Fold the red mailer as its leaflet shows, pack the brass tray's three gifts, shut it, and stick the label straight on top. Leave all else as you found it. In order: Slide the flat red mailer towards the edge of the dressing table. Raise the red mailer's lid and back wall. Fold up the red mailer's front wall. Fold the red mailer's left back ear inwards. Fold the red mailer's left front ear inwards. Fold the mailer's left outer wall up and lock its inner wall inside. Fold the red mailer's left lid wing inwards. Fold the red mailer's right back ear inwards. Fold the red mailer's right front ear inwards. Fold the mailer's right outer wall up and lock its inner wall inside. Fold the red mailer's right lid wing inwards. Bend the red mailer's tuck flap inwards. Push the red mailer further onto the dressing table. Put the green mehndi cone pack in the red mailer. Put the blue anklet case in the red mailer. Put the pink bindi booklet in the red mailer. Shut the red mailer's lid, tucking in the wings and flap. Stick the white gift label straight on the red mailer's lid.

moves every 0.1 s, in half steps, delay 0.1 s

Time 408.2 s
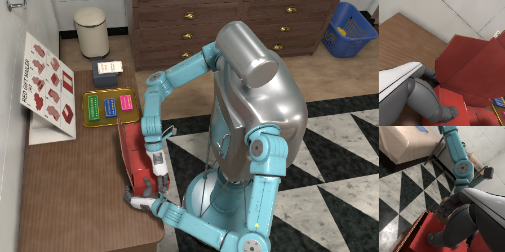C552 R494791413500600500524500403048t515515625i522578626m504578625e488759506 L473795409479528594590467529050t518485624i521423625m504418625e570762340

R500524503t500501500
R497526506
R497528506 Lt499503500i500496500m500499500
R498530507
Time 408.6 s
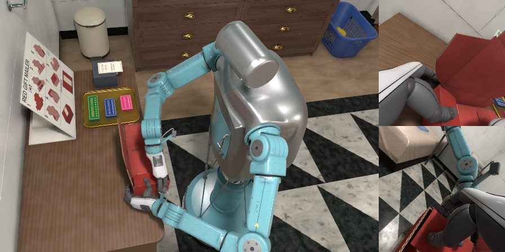C552 R494796414500600500524500403047t515516625i522578626m504578625e490761506 L473796409479528594590468530049t516485624i521423625m504418625e570762341

R498528507 Li500496500
R498526507 Lt500502500
R498522504
R500514503t501500499
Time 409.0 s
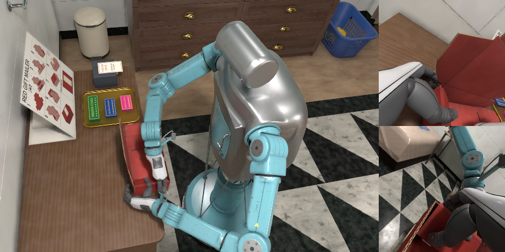C552 R494801415500600500524500403047t515516625i522578626m504578625e491763508 L473796409479528594590468530055t516488624i521418625m504418625e570762341

R500506500
hold
hold
R500502500
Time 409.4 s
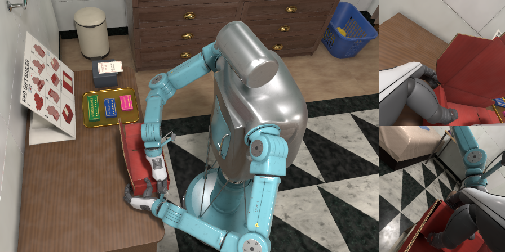C552 R494802415500600500523500403048t515516624i522578626m504578625e491764508 L473796409479528594590468530056t515489624i521418625m504418625e570762341

Rt501500501
hold
L501500501
hold
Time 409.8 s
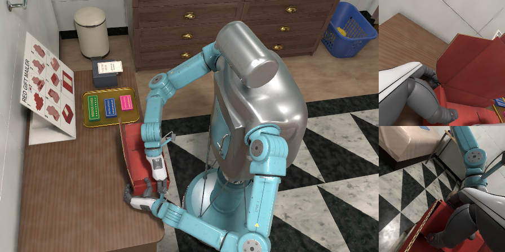C552 R494802415500600500523500403048t515515624i522578626m504578625e491764508 L473796409479528594590468530056t515489624i521418625m504418625e570762341

Rt500501500
hold
hold
Rt500500501i500495500m500495500 L499502501500498500500
